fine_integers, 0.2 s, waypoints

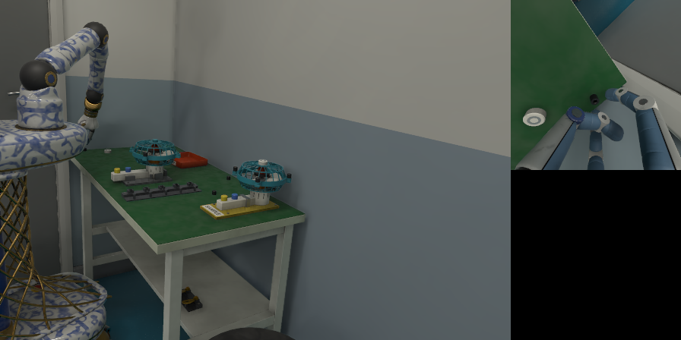R 435 332 42, -6 29 -96, 0 96 29, 35, tips 0 27 105, 22 12 147, -21 12 147. Base. Camera -667 -1376 509, 81 53 -27, 57 -82 9
43494,33249,4193,64,-30519,-4501,3504,0,2708,10477,2152,1243,14676,-2142,1217,14656,0,0,0

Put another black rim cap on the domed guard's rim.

43875,33365,3845,758,-29775,-7073,3519,0,2679,10266,2164,1239,14671,-2093,1260,14650,8,4,0
